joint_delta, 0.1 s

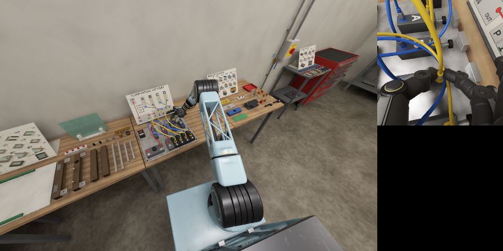R joints 9 71 2 69 52 62 -41, 872 86 939, 1 72 -69, 100 -3 -2, 6, tips 0 -15 175, 30 101 173, 0 14 177, -30 101 174. Torso joints 687. Base. Head -17 49. Camera 14 180 1835, 63 -20 -75, -30 -96 0

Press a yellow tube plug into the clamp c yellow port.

R499501500500499499501512t500491501i500521485m500507501r500524484 B500500500 E501500
